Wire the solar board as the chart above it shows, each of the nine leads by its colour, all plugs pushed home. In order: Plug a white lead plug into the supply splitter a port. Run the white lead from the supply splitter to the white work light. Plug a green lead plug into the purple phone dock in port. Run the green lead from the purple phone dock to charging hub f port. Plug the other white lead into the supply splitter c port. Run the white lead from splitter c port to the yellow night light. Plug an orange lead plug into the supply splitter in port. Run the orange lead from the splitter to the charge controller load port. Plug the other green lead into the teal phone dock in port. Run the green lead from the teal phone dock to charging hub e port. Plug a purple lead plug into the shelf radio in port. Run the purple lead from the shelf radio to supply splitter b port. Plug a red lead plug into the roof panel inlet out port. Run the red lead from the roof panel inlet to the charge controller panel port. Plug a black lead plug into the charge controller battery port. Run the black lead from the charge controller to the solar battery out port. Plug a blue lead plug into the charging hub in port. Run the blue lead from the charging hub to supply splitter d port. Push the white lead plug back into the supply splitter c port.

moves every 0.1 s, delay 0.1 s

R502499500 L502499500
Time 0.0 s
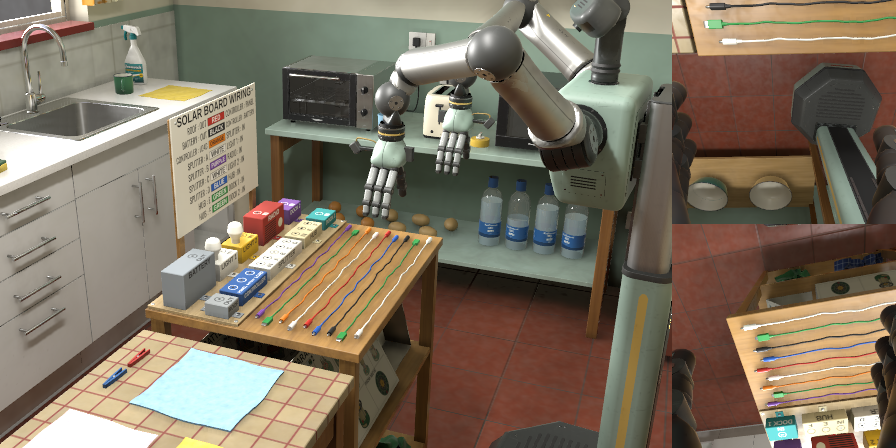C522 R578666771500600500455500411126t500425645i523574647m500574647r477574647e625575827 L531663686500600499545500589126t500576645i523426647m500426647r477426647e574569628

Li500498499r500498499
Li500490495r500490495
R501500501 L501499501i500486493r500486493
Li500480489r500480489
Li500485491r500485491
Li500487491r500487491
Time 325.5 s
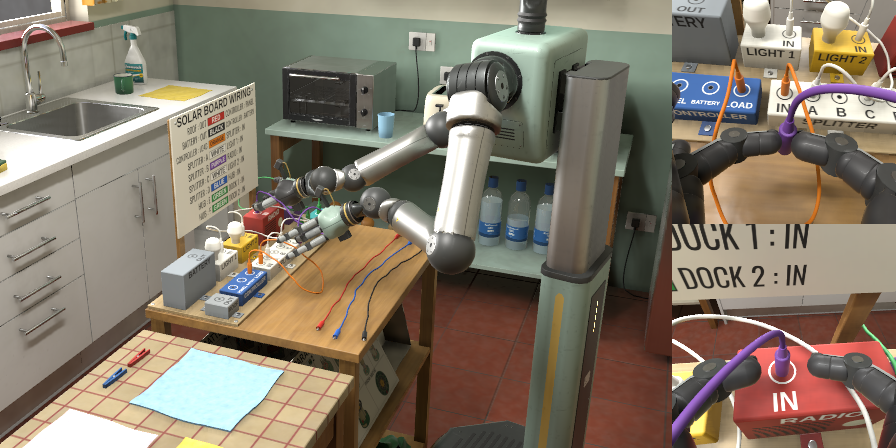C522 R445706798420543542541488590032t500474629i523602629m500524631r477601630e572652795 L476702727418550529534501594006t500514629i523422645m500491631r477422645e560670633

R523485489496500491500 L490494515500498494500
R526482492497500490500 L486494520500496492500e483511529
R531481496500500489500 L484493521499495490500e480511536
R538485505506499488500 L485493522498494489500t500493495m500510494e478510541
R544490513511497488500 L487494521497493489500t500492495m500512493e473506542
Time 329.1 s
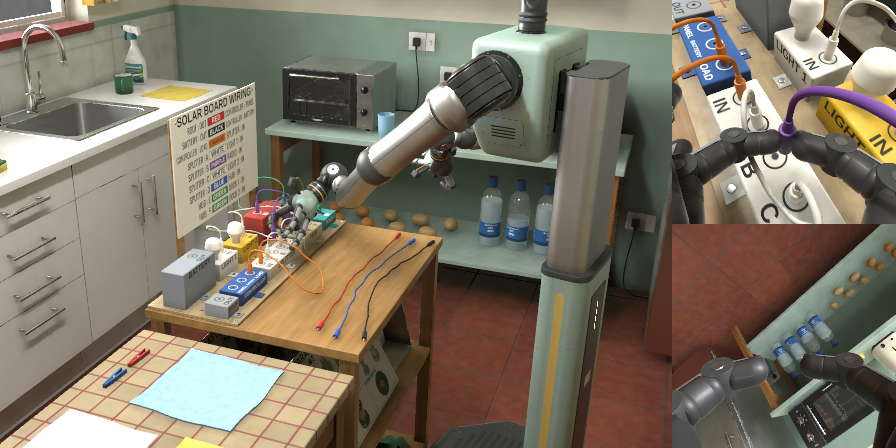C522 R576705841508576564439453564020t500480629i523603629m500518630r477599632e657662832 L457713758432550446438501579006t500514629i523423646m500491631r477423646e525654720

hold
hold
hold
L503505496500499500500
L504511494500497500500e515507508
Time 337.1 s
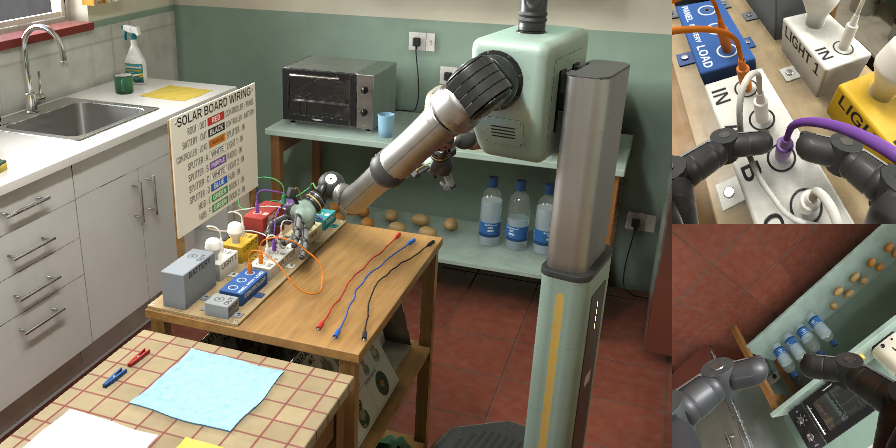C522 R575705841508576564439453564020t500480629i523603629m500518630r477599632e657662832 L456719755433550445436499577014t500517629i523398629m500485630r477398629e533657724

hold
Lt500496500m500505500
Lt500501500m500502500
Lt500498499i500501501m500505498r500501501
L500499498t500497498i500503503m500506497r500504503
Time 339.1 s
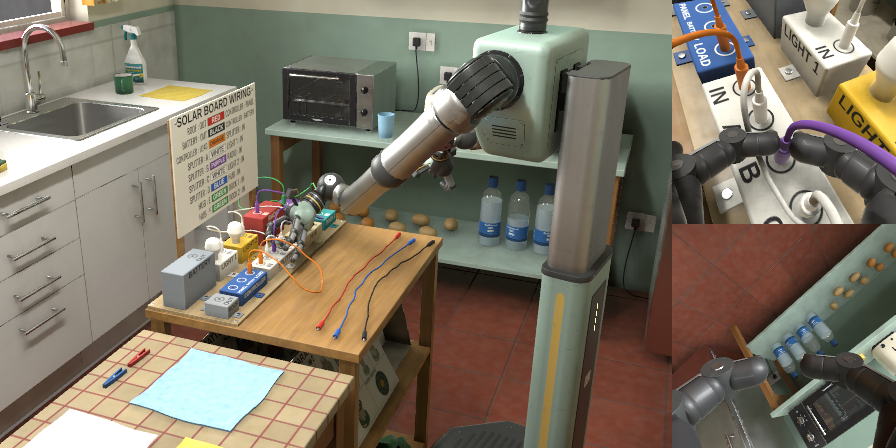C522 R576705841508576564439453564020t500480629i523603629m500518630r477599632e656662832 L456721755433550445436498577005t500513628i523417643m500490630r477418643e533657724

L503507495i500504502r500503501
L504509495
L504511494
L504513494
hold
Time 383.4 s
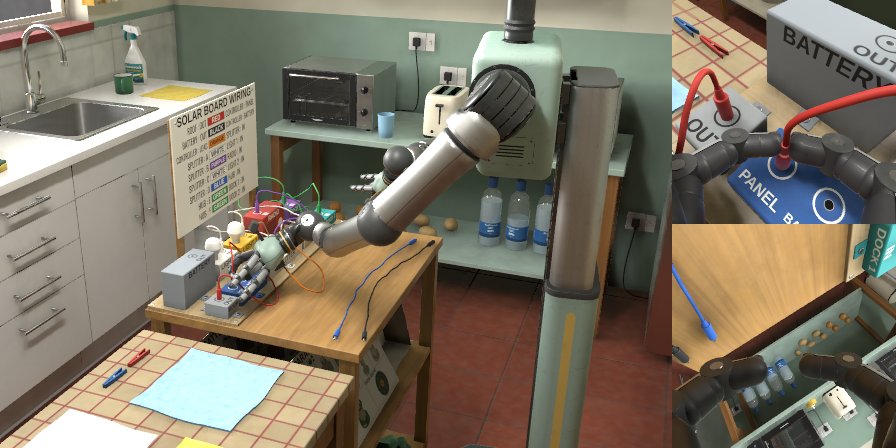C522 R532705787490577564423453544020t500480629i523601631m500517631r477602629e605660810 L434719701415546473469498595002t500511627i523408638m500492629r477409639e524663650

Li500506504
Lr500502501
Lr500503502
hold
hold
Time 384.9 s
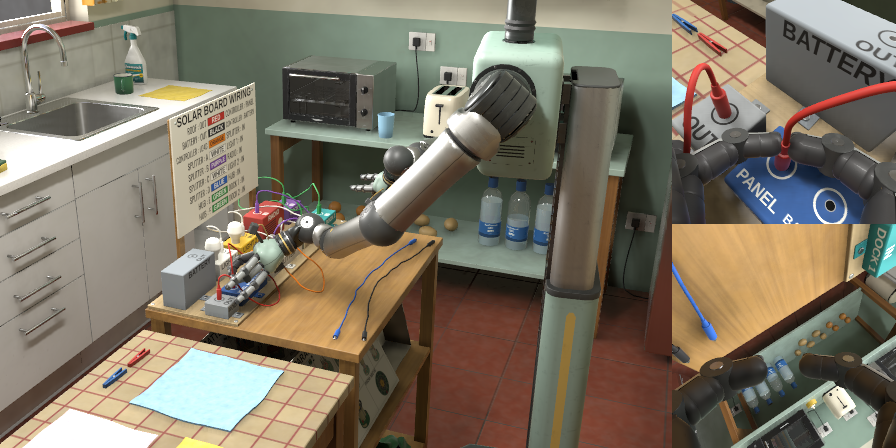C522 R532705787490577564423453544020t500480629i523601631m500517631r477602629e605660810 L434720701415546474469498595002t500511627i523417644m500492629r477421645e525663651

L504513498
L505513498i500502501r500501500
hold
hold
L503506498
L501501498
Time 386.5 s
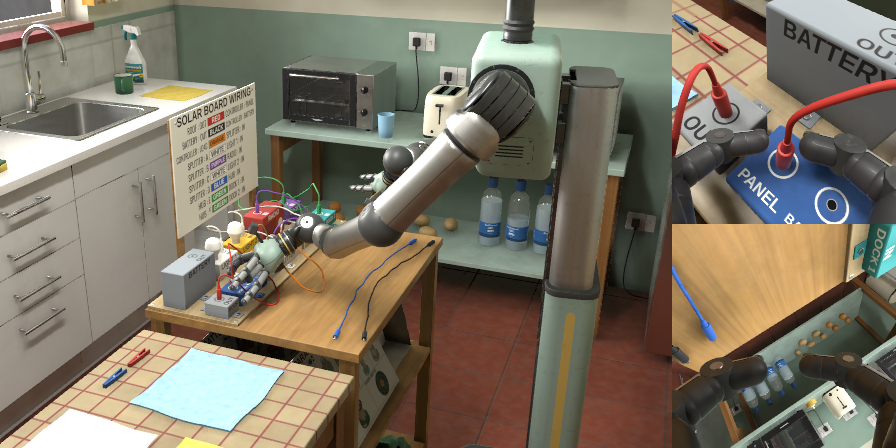C522 R532705787490577564423453544020t500480629i523601631m500517631r477602629e605660811 L434721700416547473469499595019t500519629i523403634m500483631r477399631e525663650

L524476507502500494500t500510502i500496496m500490500e488491491
L525470507503499491500t500510500i500496497m500491500r500500501e484487491
L523467506503499490500e480482492
L519467504503501491500r500500501e478478490
L517474501502504493500t500502500e483484482
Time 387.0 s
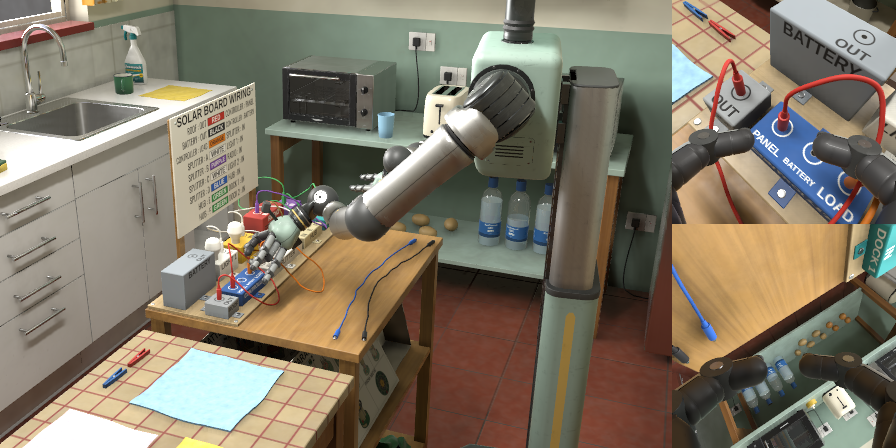C522 R532705787490577564423453544020t500480629i523601631m500517631r477602629e605660811 L447707704422558476469499595039t500529629i523398629m500472631r477397629e517657644

L515485497500509494500
L513496492499513495500r500499499
L513505489497516496500
L514509487495517496500
L514510486494516495500
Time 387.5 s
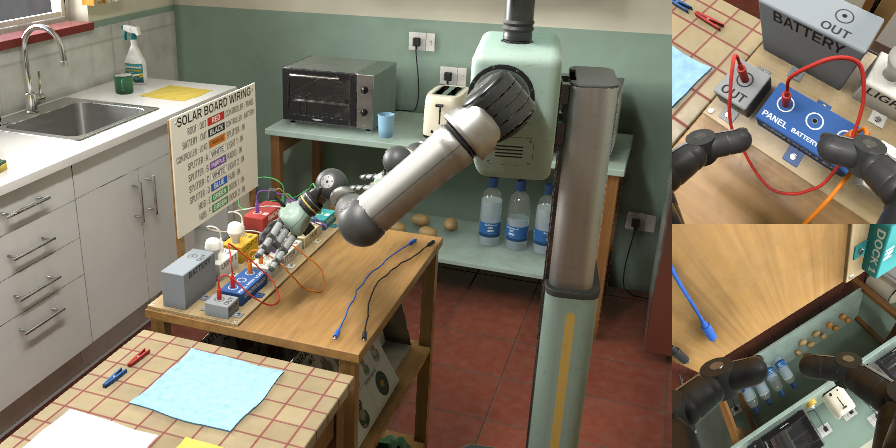C522 R532705787490577564423453544020t500480629i523601631m500517631r477602629e605660811 L454702703426566490488502599042t500531629i523397629m500471631r477399631e516657630

L514510485493515494500
L514510484492515494500
L513509484492515494500
L514509482491515494500
L514508482491514494500
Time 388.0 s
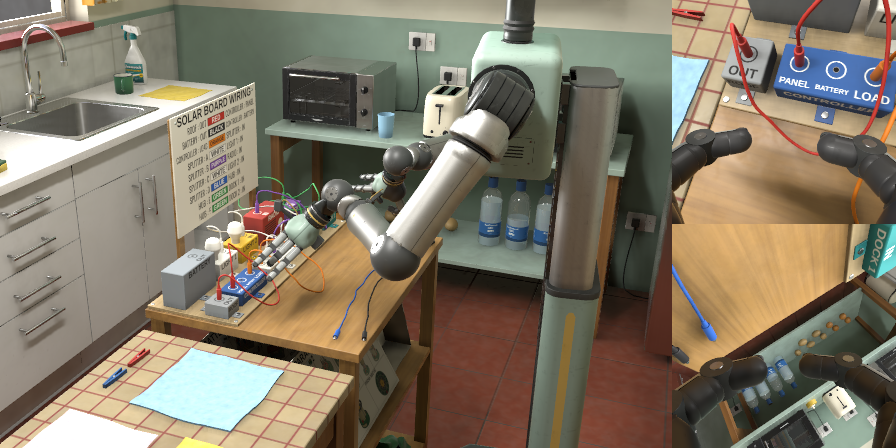C522 R532705787490577564423453544020t500480629i523601631m500517631r477602629e605660810 L462707695433574501519516597042t500531629i523397629m500471631r477399631e533668616

L513507482490513494500
L514506481490513494500
L513505480490514494500
L513504479489514494500
L512503480489513495500
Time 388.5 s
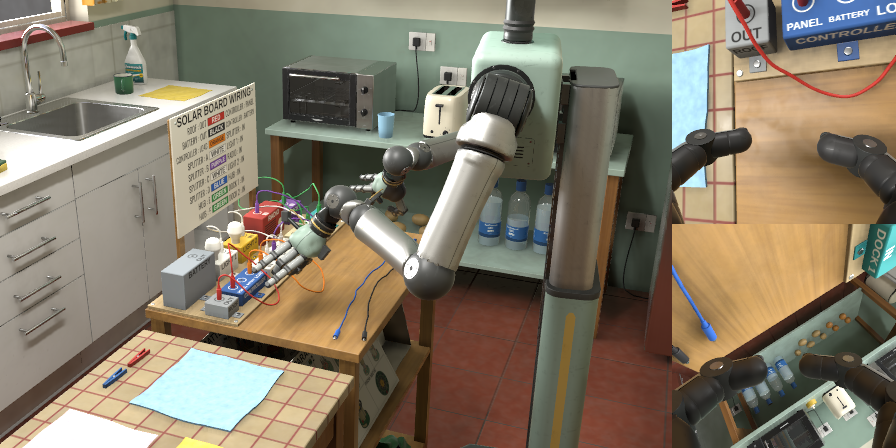C522 R532705787490577564423453544020t500480629i523601631m500517631r477602629e605660810 L469711685442582502546530583042t500531629i523397629m500471631r477399631e549674609

L511502479488513495500
L512501479488513495500
L512500478488513495500
L511498478487512496500
L510497479487511496500
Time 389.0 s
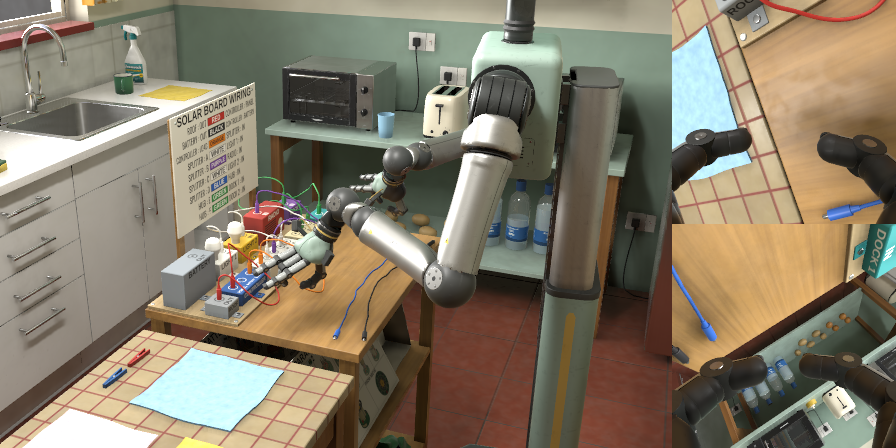C522 R532705787490577564423453544020t500480629i523601631m500517631r477602629e605660810 L475713673450587497568541560042t500531629i523397629m500471631r477399631e557675604

L510497479487511496500t500497500m500502500
L510496480486511496500t500494500m500506500
L510495480485511496500t500490500m500509500
L510495481485510496500t500495500m500505500
L509494483485509497500m500505500
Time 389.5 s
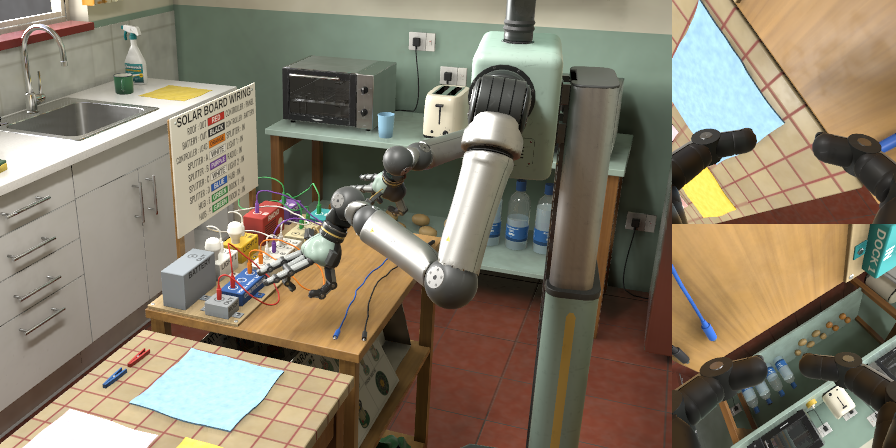C522 R532705787490577564423453544020t500480629i523601631m500517631r477602629e605660810 L481711662455588484582548532033t500527629i523397629m500476631r477399631e556671597

L509493484484508497500t500499500m500504500
L509493485483508497500t500498500
L509493487483507497500t500497500
L509493489484506498500t500500499m500502499
L508495493487504499500t500497498i500503502m500506497r500501500
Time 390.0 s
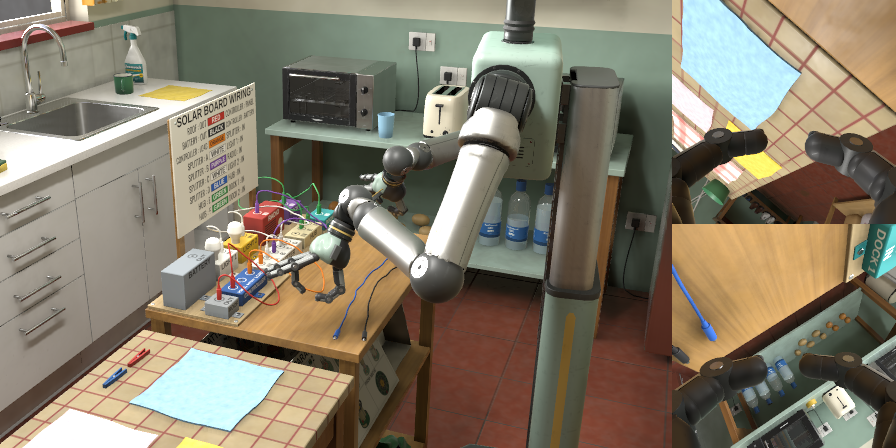C522 R532705787490576564423453544020t500480629i523601631m500517631r477602629e605660810 L485708653455582464587549503023t500523629i523397629m500482631r477399631e548665592

L506496495490503499500t500498500i500501500m500500499r500499499
Lt500498499i500501501m500503499
L502499499498500499500t500499501i500498499m500497502r500496496
Lt500499500
L501499500500500500500m500497501r500496496
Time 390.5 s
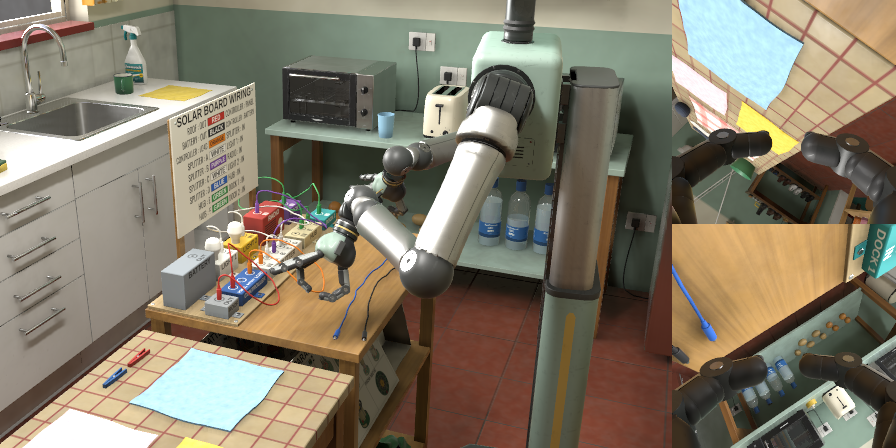C522 R532705787490577564423453544020t500480629i523601631m500517631r477602629e605660810 L488706651455577454588547492018t500520629i523398630m500485630r477400632e544664592

Lr500496496
Lr500496496
L501500500
hold
L500500500
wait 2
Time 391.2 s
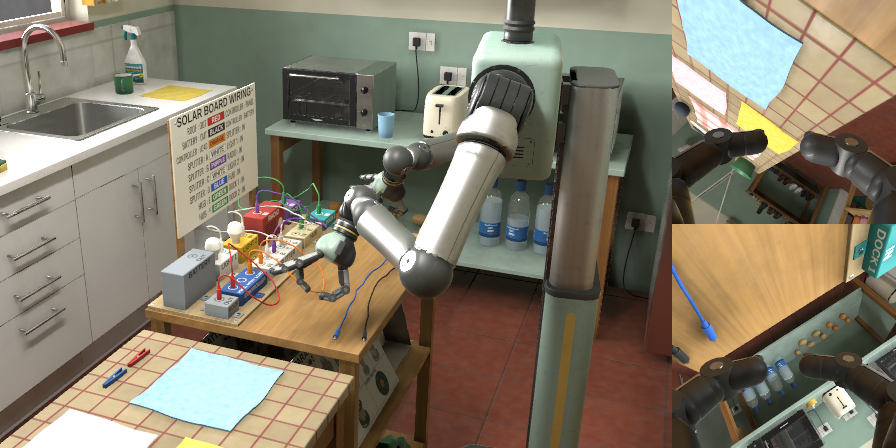C522 R532705787490577564423453544020t500480629i523601631m500517631r477602629e605660810 L488706651455577454588547492021t500520629i523398629m500482631r477401632e543664592

L501499500
B500495498
B499483493
B497471487
B497467485
B498472487
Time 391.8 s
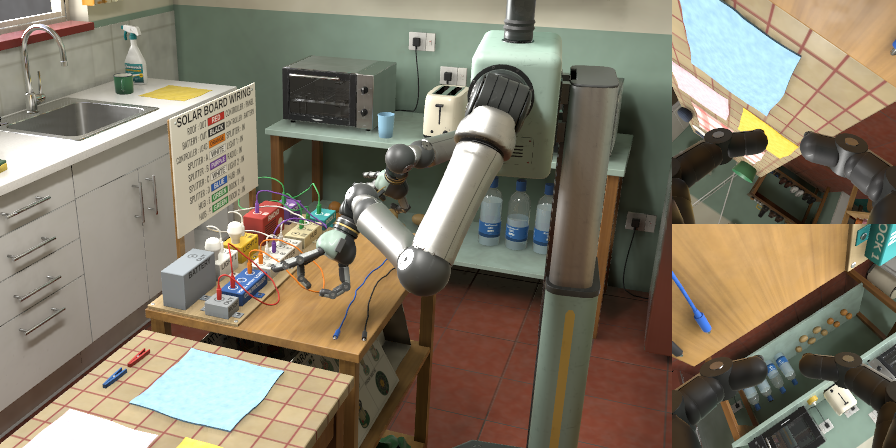C522 R535705794492576564424453545020t500480629i523601631m500517631r477602629e610660817 L488707658454577456588547490021t500520629i523398629m500482631r477401632e543664600

B499486493
hold
hold
hold
hold
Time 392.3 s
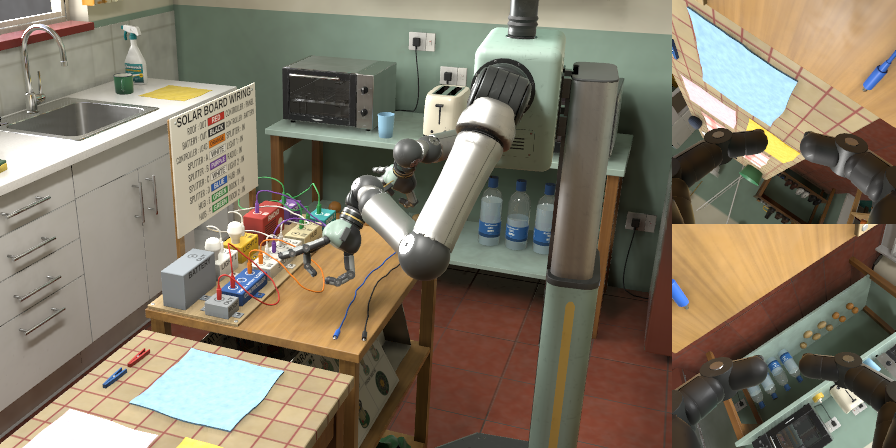C522 R541705804493577564425453548020t500480629i523601631m500517631r477602629e614660824 L490706670453576456587547488021t500520629i523398629m500482631r477401632e544664608

hold
hold
hold
hold
hold
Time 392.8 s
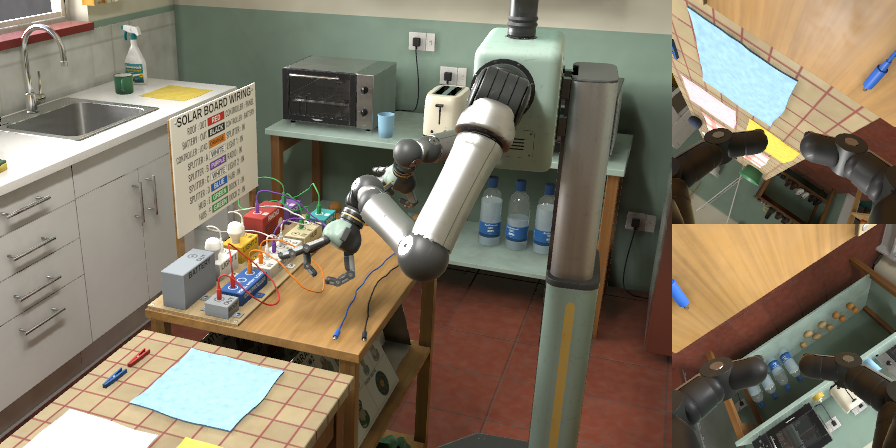C522 R541705804493577564425453548020t500480629i523601631m500517631r477602629e615660824 L491706670453577456587547488021t500520629i523398629m500482631r477401632e543664609

R509509495496499500500 L510510496501502498500
R519520492493497499500 L520520495502504496500
R527526490492496495500 L527526492502504493500
R529530488493495491500 L530530490500502490500
R528532488495498489500 L530532488498499488500
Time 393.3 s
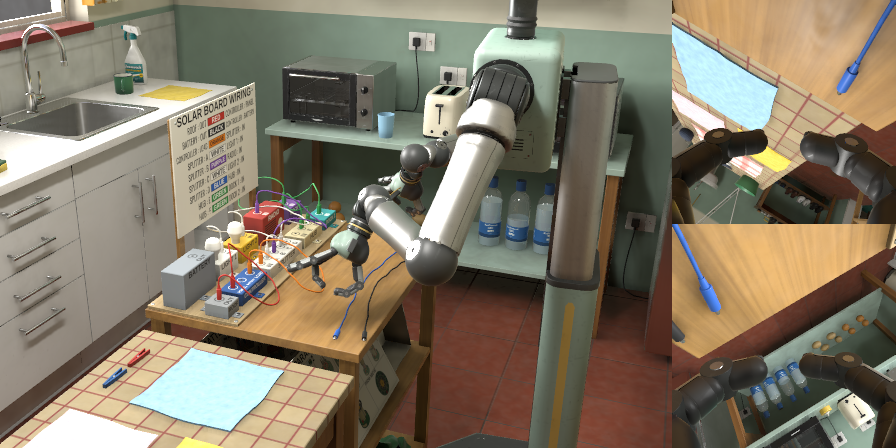C522 R548713801494582557422460548020t500480629i523601631m500518631r477602629e622659823 L497714668456580460590541485021t500520629i523398629m500482631r477401632e549664605

R526533490497500488500 L527532489497498488500r500496496
R520527492498502490500 L522526492496497490500
R515519495499504493500 L516517494496497493500
R508510497 L509509497498499496500r500496496
R503503499500501499500
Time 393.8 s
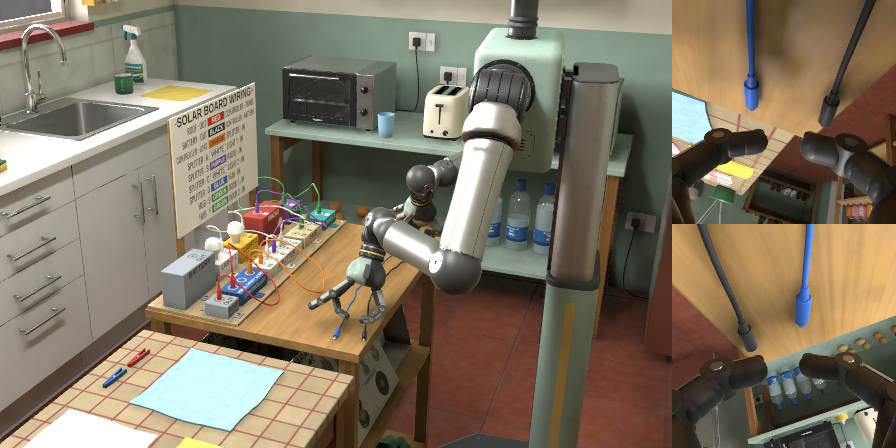C522 R560729796510585552417478551020t500480629i523601631m500518631r477602629e628664816 L511729662474585454597522486021t500520629i523398629m500482631r477401633e559669606

hold
Lr500496496
R501499499
hold
R506503500 L505502499500497500500r500496496
R514510501501499500500 L513508498500494500500
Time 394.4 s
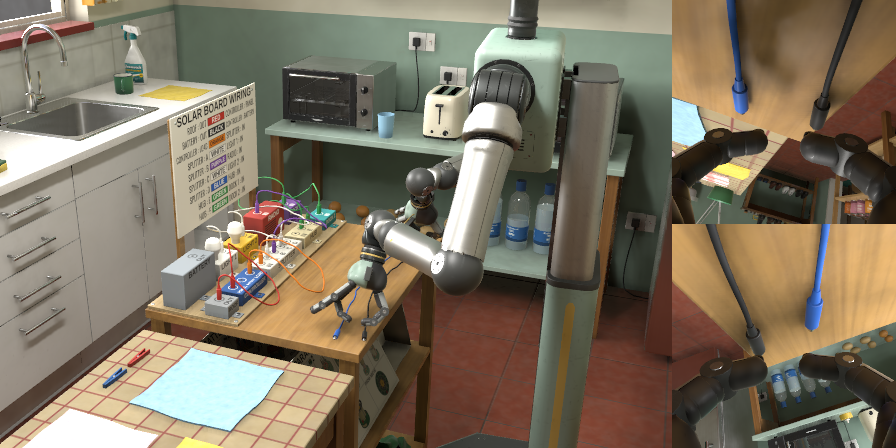C522 R561730796511585552417479552020t500480629i523601631m500518631r477602629e628665815 L511730662475585453597521487021t500520629i523398629m500482631r477402633e560670607

R516515501 L515512498499494500500
R508516500 L508514499
R502514500 L502513500500499500500r500496496
R500510500 L500510500
R500506499 L500506499
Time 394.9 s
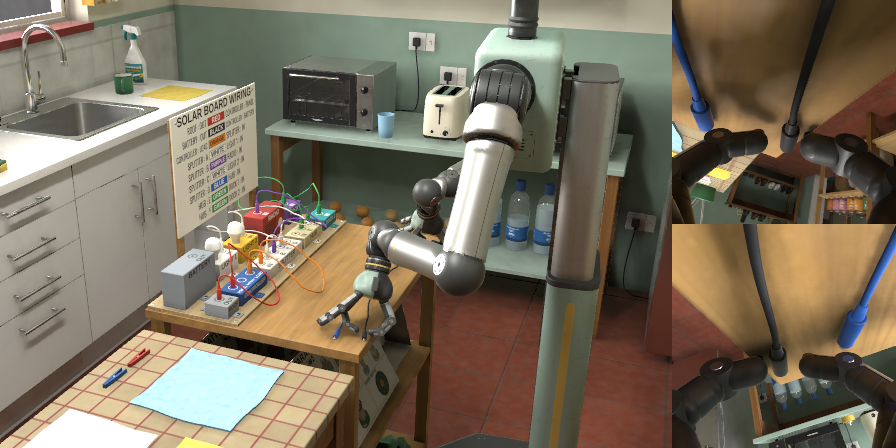C522 R566737796511584553416479551020t500480629i523601631m500518631r477602629e629664817 L516737662479584451598521493020t500520628i523398629m500482631r477402633e561671608

Lt500500501
Lt500501502r500496496
Rt500498503 L499503500t500502503
R499502500 Lt500502504
Rt500497504
R500503501 Lt500503504r500496496
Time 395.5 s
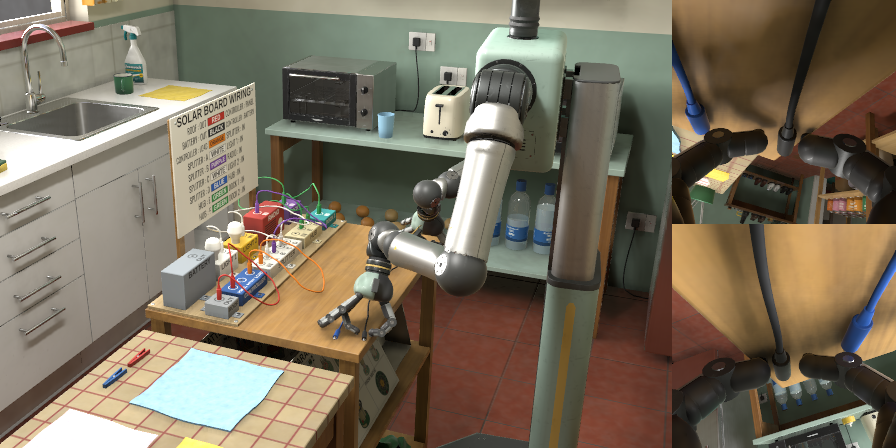C522 R566738796511584552416479551018t500482627i523601631m500518631r477602629e629664816 L516737661479585451598520493019t500518627i523398629m500482631r477403634e561671608

R500503502t500501503i500502498m500496500 Lt500499503m500504500r500495495
Rt500503502m500495500 Lt500497502m500505500
Rm500495500 Lm500505500
Rt500502502m500495500 L498503500m500505500
Rt500501502m500495500 Lt500498502m500505500
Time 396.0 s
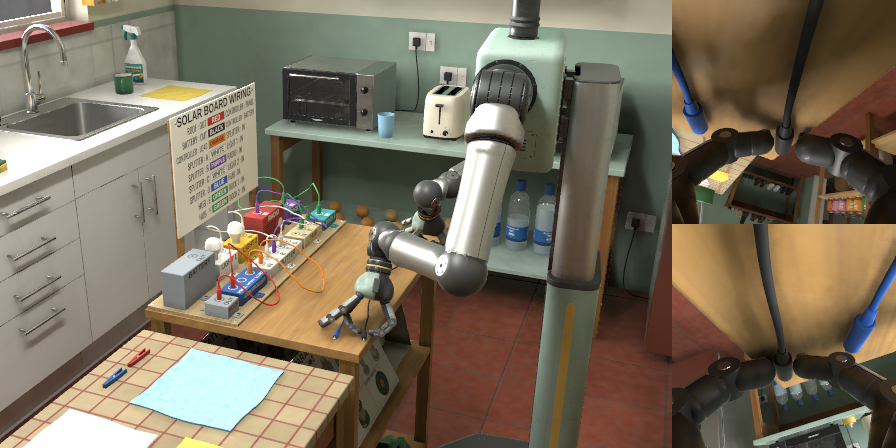C522 R566738796511585552416479551011t500485627i523600631m500514631r477602629e630664816 L516737661479585451598520493013t500517627i523398629m500486631r477402633e561671608

Rt500501502m500495500 Lt500498502m500505500
Rt500498501m500498498 Lt500497501m500505500
Rt500499501i500499500m500496497r500496503 Lm500505500
Rt500499500i500497503r500494505 Lt500501501m500501500
Rt500501501i500496503m500495498r500494505 Lt500500501i500501501m500504497r500496497
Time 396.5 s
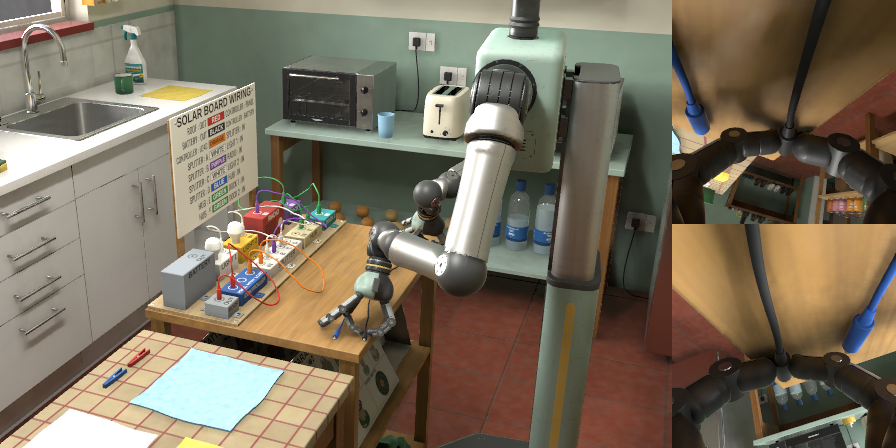C522 R566738796511584552416479551007t500486627i523599632m500511630r477601630e630664816 L516737662479585451598520493007t500515628i523398629m500491631r477402633e561671608

Ri500497502r500494505 Lt500499500i500504504m500505496r500499500
R500502501i500497502m500496499r500494505 Lt500498500i500506505m500506497r500502502
Ri500495504r500494504 L499503500500500501500i500507506r500505504
Ri500494504m500496498r500497502 Li500506505r500505504
R500501501i500496503 L499502500i500505504r500504503
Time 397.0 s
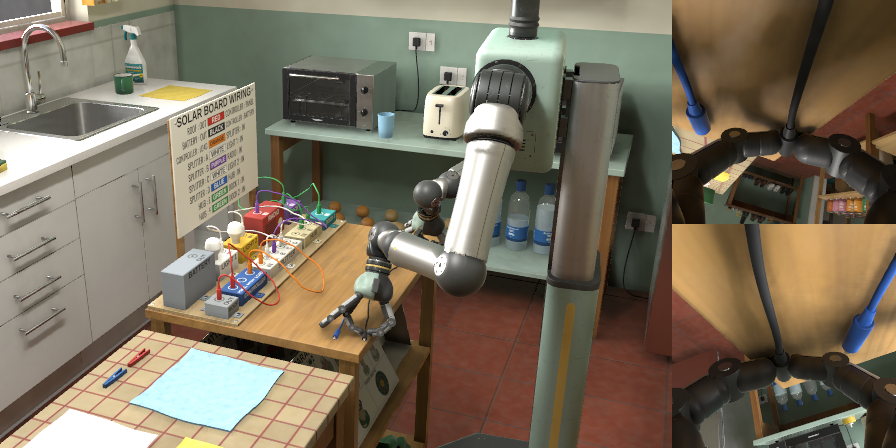C522 R566738796511584552416479551006t500486627i523593637m500510631r477591638e630664816 L516737662479585451598520493006t500515627i523403635m500491631r477404635e561671608

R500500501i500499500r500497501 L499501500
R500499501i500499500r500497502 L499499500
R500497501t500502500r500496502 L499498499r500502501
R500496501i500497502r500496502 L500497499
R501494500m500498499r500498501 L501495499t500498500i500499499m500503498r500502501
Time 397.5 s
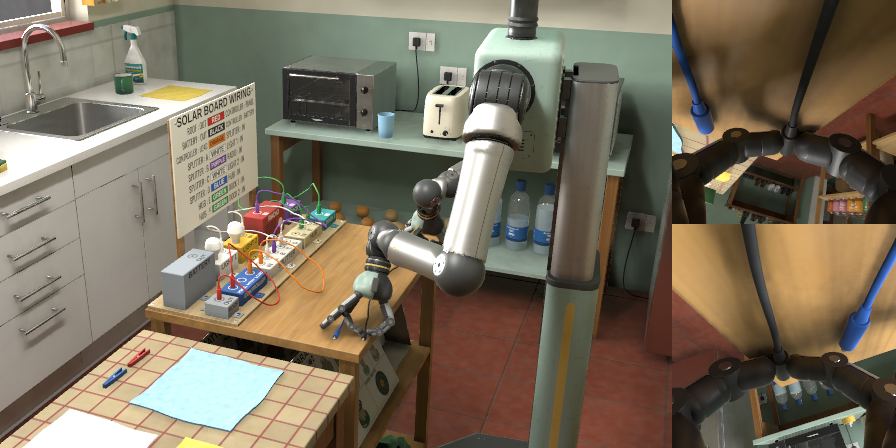C522 R566737797511584552416479551006t500485628i523588640m500509630r477587640e630664817 L515737662479585451598521493006t500516628i523408638m500492631r477408638e561671608

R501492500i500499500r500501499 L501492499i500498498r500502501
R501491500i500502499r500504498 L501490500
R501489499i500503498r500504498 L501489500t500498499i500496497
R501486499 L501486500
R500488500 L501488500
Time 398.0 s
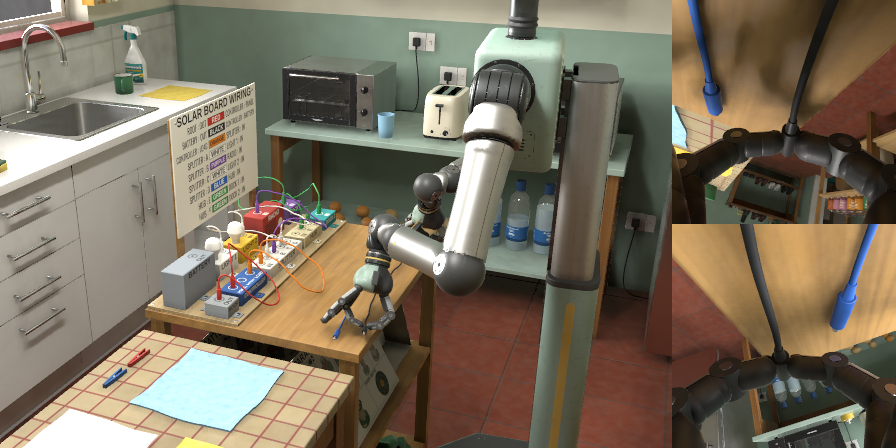C522 R566732797511584553416479551006t500486628i523589639m500510630r477589639e630663818 L516732662478585451598521493006t500516629i523409639m500492630r477411639e561670607

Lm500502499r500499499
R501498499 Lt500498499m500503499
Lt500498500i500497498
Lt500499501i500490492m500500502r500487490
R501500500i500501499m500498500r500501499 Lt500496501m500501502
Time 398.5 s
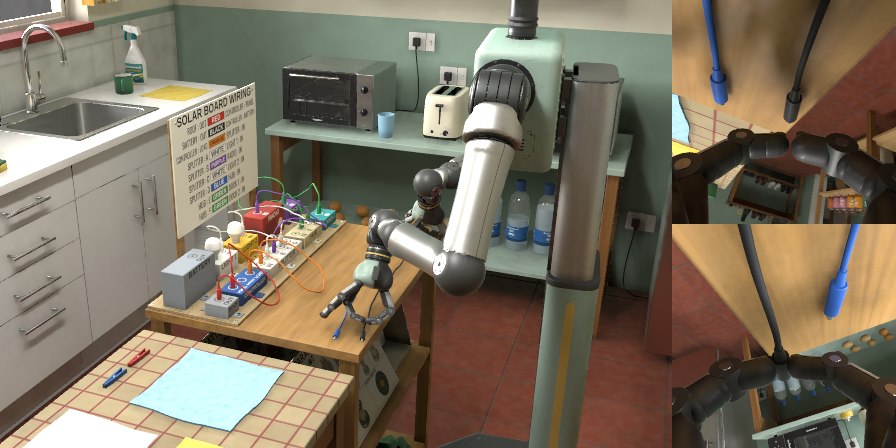C522 R566730797511584553416479551006t500486628i523590639m500510630r477590639e631662818 L516729662478585451598521493000t500514628i523406636m500496629r477410638e561670607

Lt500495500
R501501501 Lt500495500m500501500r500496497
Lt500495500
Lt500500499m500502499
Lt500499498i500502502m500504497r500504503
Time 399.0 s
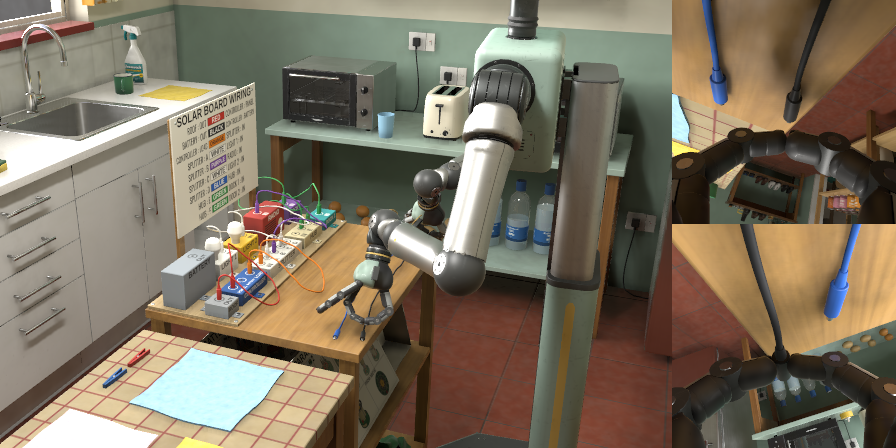C522 R566731797511584553416479551006t500486628i523590638m500510631r477591638e631662818 L516729662478585451598521493000t500509629i523397629m500495631r477397629e561670607

Lt500499498i500504504r500505505
Lt500498499i500505504r500506505
Li500504504r500506505
Lt500500499i500501501m500501499r500503502
Lt500505500i500498498m500494500r500498498
Lt500509501i500496496m500488500r500493494
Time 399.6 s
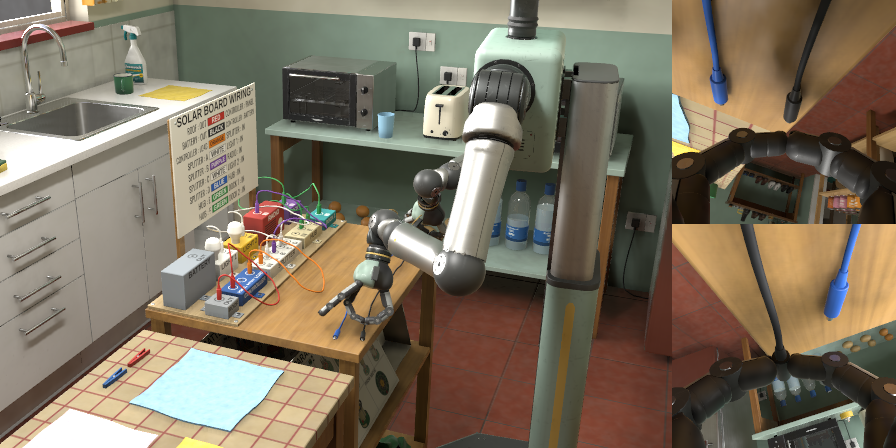C522 R566731797511584553416479551006t500486628i523590638m500510631r477591638e631662818 L516729662478585451598521493000t500510629i523402633m500496630r477405635e561670607

Lt500509502i500496497m500487501r500493494
Lt500506500i500496496m500491500
hold
Li500498498m500498500
Lt500501500
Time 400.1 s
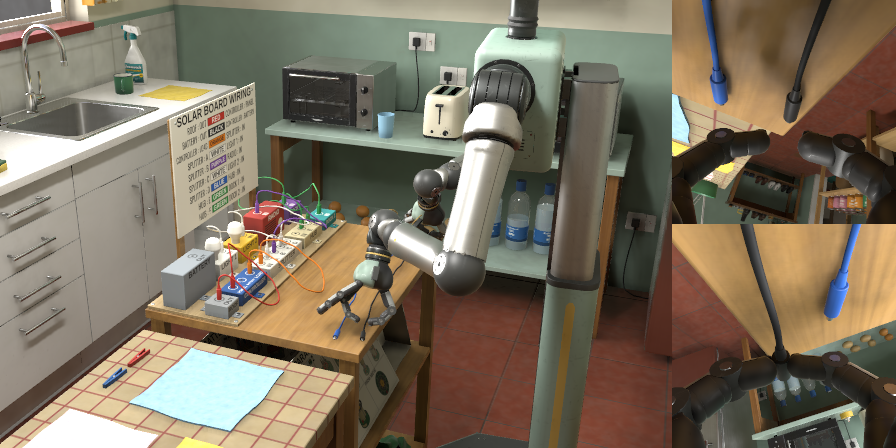C522 R566731797511584553416479551006t500486628i523590638m500510631r477591638e631662818 L516729662478585451598521493018t500519629i523399631m500483630r477398629e561670607

hold
hold
L501495500
L501490500
L501495500
L501506500
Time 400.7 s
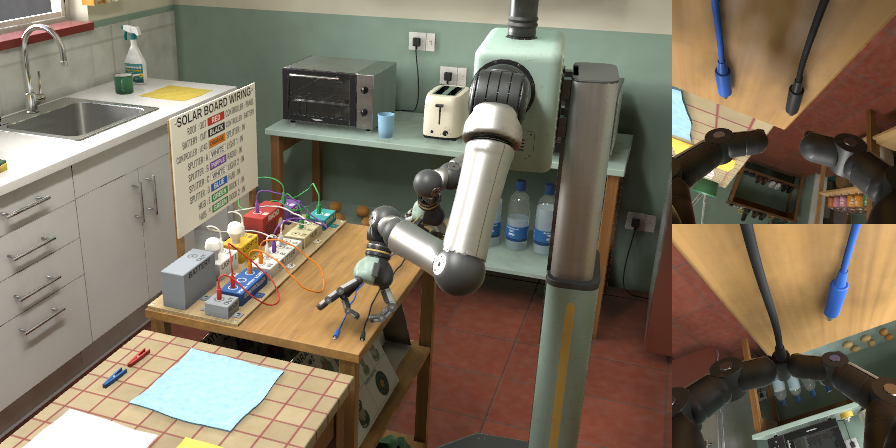C522 R566731797511584553416479551006t500486628i523590638m500510631r477591638e631662818 L516727662478585451598521493020t500520629i523398629m500482631r477398629e561670607

L500509500
hold
hold
hold
L500505499501501500500
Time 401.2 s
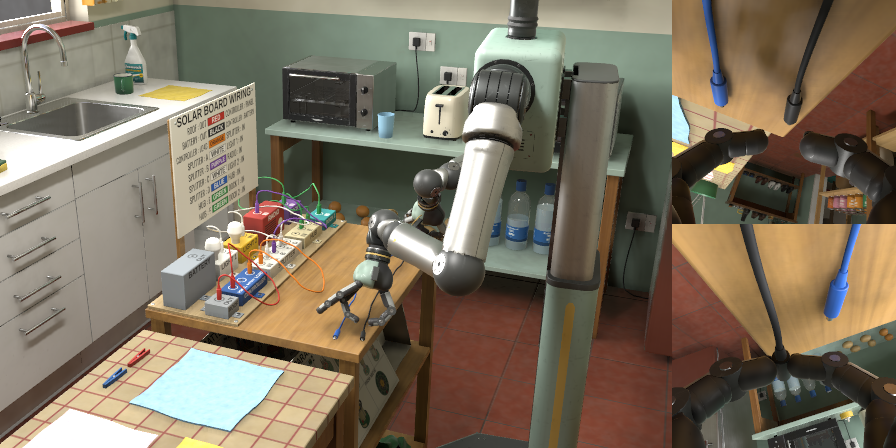C522 R566731797511584553416479551006t500486628i523590638m500510631r477591638e631662818 L516730662478585451598521493020t500520629i523398629m500482631r477398629e561670607

L499511498501502500500
L499514498
L500514498
L501512500
L501508500
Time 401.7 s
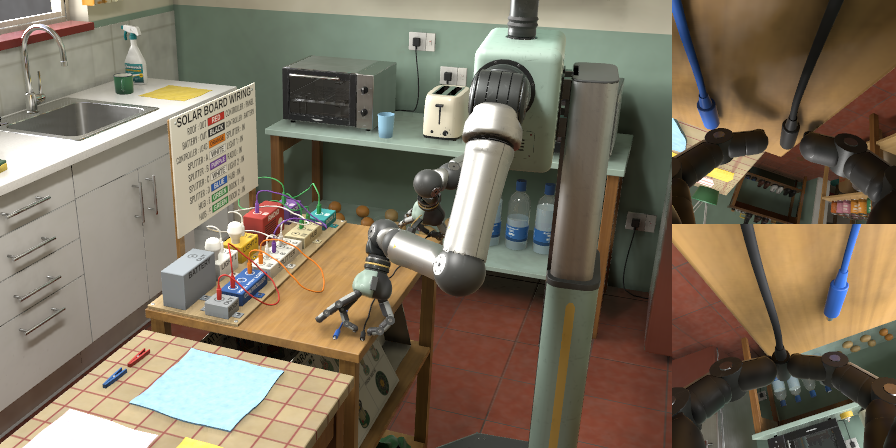C522 R566731797511584553416479551006t500486628i523590638m500510631r477591638e631662818 L515736661478585452597521492020t500520629i523398629m500482631r477398629e561670607

L500505500
L500504500
Lt500502503
hold
Lt500503504
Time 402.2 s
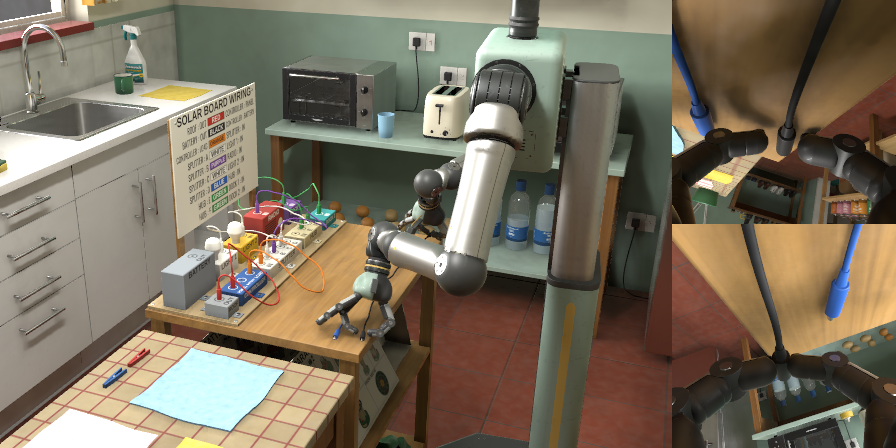C522 R566731797511584553416479551006t500486628i523590638m500510631r477591638e631662818 L515737661478585452598520491018t500518627i523398629m500482631r477398629e561670608

hold
Lt500501503m500502500
Lt500497502m500505500
hold
Lm500505500
Lt500498502m500505500
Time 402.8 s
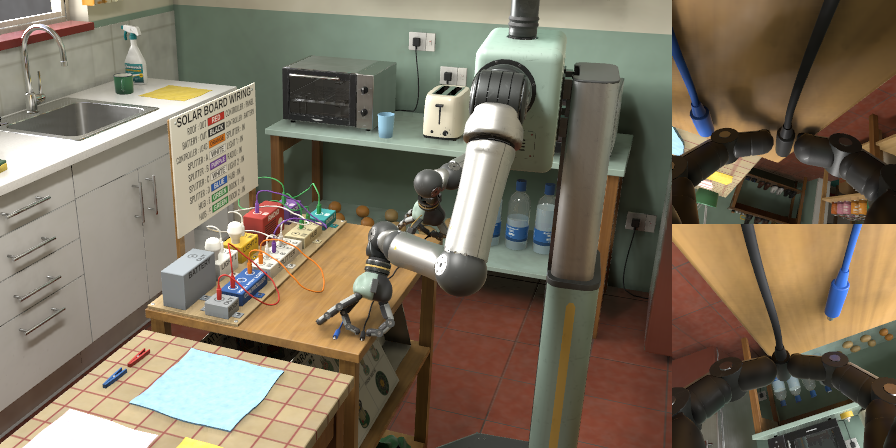C522 R566731797511584553416479551006t500486628i523590638m500510631r477591638e631662818 L515737662478585452598520491012t500515627i523398629m500486631r477398629e561670608

Lm500505500
Lt500499502m500505500
Lt500502501m500502498r500500501
Lt500501501i500505504m500504497r500503503
Li500506505r500506505
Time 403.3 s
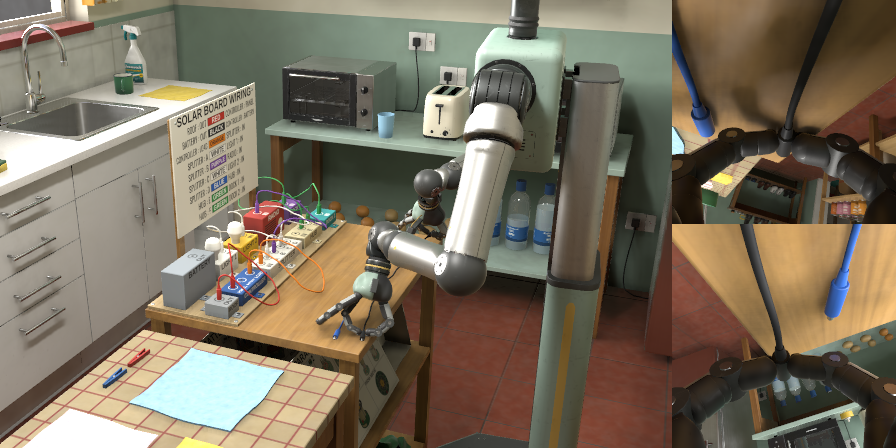C522 R566731797511584553416479551006t500486628i523590638m500510631r477591638e631662818 L515737662478585452597521492007t500514627i523398629m500489631r477397629e561670608

Lt500499501i500506505m500505498r500506505
Li500506505r500506505
Li500506505r500506505
L500501499i500507505r500507505
L500500499
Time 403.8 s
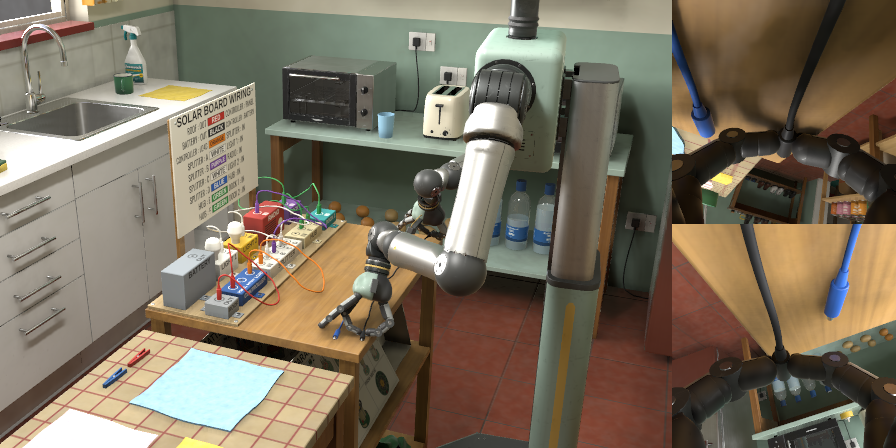C522 R566731797511584553416479551006t500486628i523590638m500510631r477591638e631662818 L515737662478585452597521492007t500514627i523407637m500490631r477406636e561670608

L500498499
L500497499t500498500i500503502r500503502
L501495499m500503499r500503502
L501494499i500501500m500502499r500502501
L501492499i500499499r500500499
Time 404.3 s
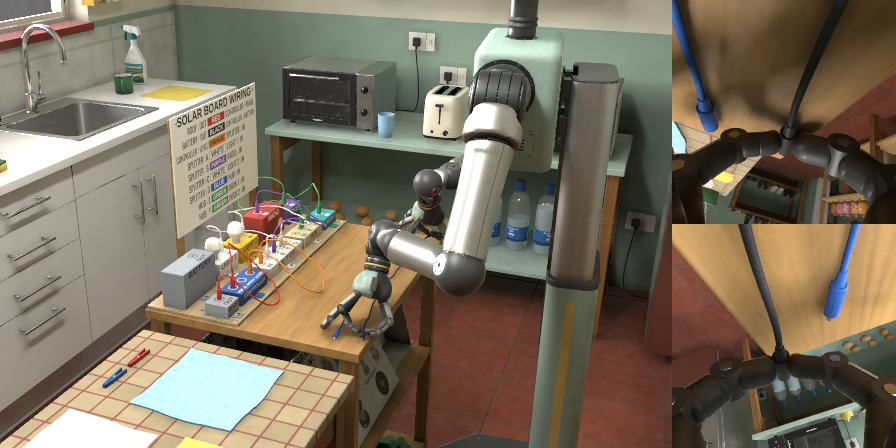C522 R566731797511584553416479551006t500486628i523590638m500510631r477591638e631662818 L515736662478585452597521492006t500515628i523412640m500491631r477412640e561670607

L501490500r500498498
L501487500i500498498m500502499r500497498
L500486499
L500490499
hold
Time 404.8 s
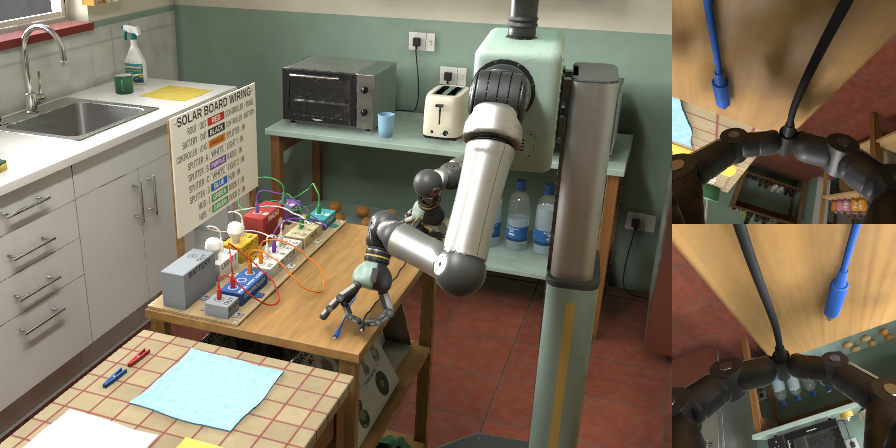C522 R566731797511584553416479551006t500486628i523590638m500510631r477591638e631662818 L515730661478585453597521492006t500515628i523411639m500491631r477410638e561670606

hold
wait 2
R498496496498500504500t500503498m500496498 L498497502502501504500t500497499i500498500m500503499r500499500
R495492492497501508500t500505497i500498502m500493496r500497502 L493494504506503509500t500495497i500501501m500506497r500502501
R493490490496501511500t500506497i500495503m500491496r500493504 L488491506509504512500t500494497i500505503m500508496r500506503
R491489488495501513500i500493504 L485489507510505512500i500506504
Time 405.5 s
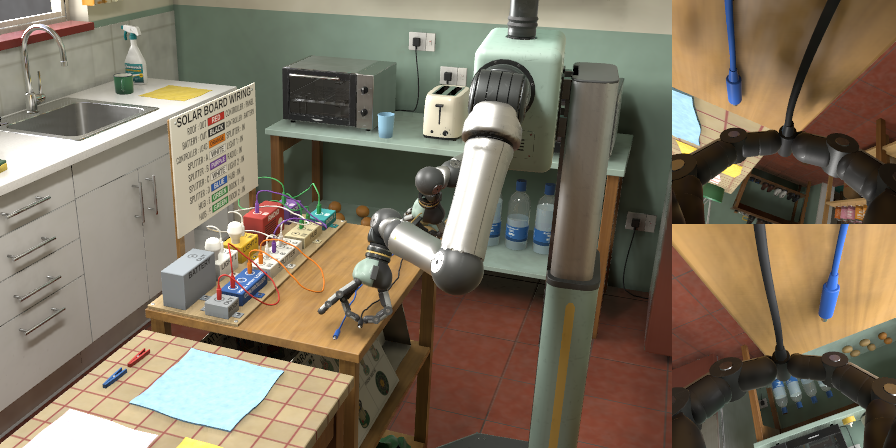C522 R564729795506586551418475552006t500486628i523590638m500510631r477591638e631661819 L513728663471585456596528491006t500514628i523409638m500491631r477409638e559667604

R489488486494501513500t500506497i500494504r500493504 L482488509511505513500t500494497i500507504m500509496r500507504
R486488486493501513500i500493504m500491495r500493503 L479488511512505512500t500493496i500507504m500510495r500506503
R484490485493502513500r500494503 L475488512513505511500t500494496i500505502m500509495
R482490484493502513500t500506496i500497501 L471486514515504511500t500493496i500504502m500510494r500504502
R480490484492501513500i500498501r500498501 L468486515515504509500t500492495i500503501m500512493
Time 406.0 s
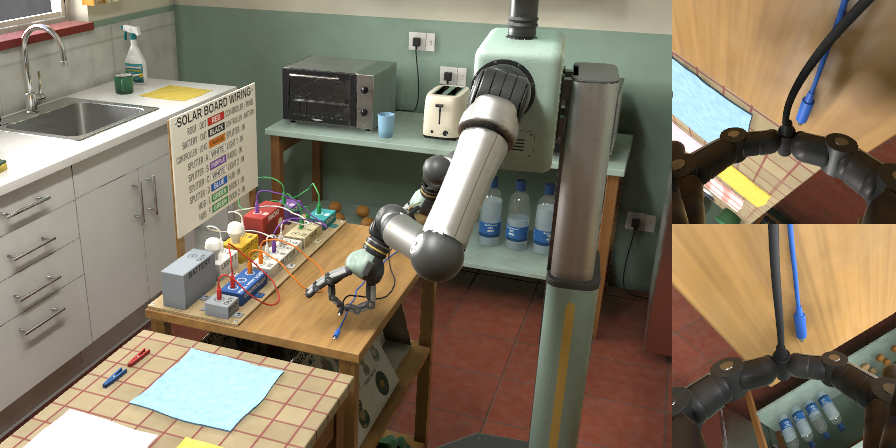C522 R557723788486590541427463557006t500486628i523581644m500510632r477580644e631656824 L501722669448583478586551491006t500514628i523419644m500490632r477419643e547655595

R480491484492501512500 L466486516515504508500t500491494m500514491r500502501
R478491483491501512500i500498501 L464486517516503507500t500490493m500516490
R476491482491501512500 L461485518517503506500t500489493m500518489e496491495
R474492482491501512500 L460486519517503505500t500487492m500520487e498496498
R473492482491500511500 L459486519517502504500e497498501
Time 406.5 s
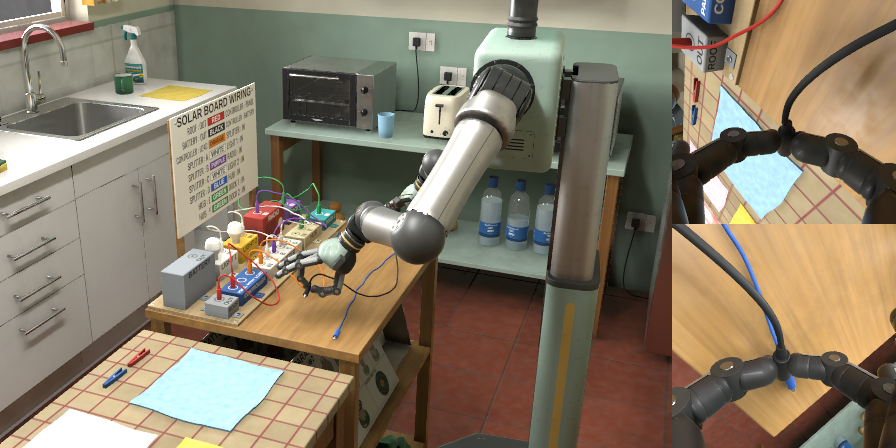C522 R544719778466590527438457566006t500486628i523579645m500510632r477578645e627656826 L481714679436577505577564503006t500514628i523422645m500490632r477422645e539646591

R471492481490501511500 L458486520517502503500e495500504
R471493481489501511500 L458486519517502502500t500487491e493501506
R470493482489500511500 L458487519517502501500e491502509
R470493481490500510500t500507496m500490494 L458488519517502500500
R468492482489501510500i500499500m500491495 L458488519518501498500
